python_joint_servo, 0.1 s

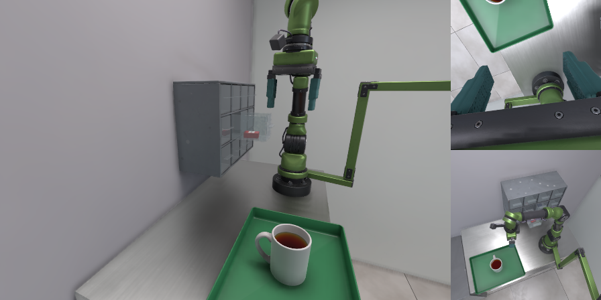R joints -12 3 1 74 -47 128 145, 336 71 403, 2 -2 -100, 2 -100 2, 94. Camera 869 240 440, -78 -55 -29, -57 82 0
arm.servo_j([-0.210, 0.052, 0.012, 1.290, -0.821, 2.234, 2.536])
arm.gripper.move(0.094)

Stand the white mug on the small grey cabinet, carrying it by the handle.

arm.servo_j([-0.207, 0.058, 0.011, 1.294, -0.810, 2.227, 2.519])
